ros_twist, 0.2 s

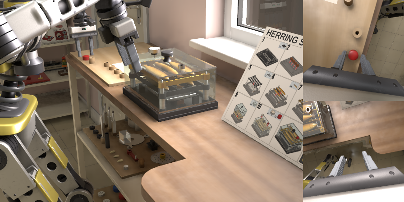R 356 -279 231, 28 13 -95, 39 -92 -1, 53. L 150 549 39, 7 -16 -98, -92 -39 0, 43. Base. Camera 365 -1313 539, 3 93 -37, 100 -5 -3

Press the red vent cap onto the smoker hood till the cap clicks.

right_twist: {linear: {x: 0.000, y: 0.000, z: 0.000}, angular: {x: 0.00, y: 0.00, z: 0.00}}
right_gripper: {position: 0.053}
left_twist: {linear: {x: 0.003, y: 0.003, z: -0.033}, angular: {x: 0.00, y: 0.00, z: 0.00}}
left_gripper: {position: 0.043}
cmd_vel: {linear: {x: 0.000, y: 0.000}, angular: {z: 0.00}}
